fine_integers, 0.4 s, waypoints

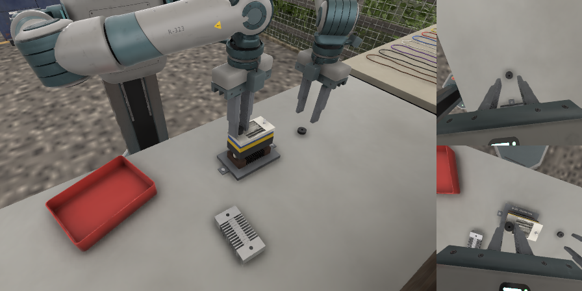R 637 111 131, 0 -1 -100, -21 98 -1, 26. L 632 358 78, 0 0 -100, 100 4 0, 45. Base. Camera 1005 -153 512, -62 35 -70, 50 87 -1
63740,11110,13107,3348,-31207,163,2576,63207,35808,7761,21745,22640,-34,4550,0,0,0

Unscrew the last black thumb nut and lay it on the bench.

63721,11088,13221,14946,-27560,93,1259,63202,35800,7781,21683,22715,-32,4550,-8,-3,-1
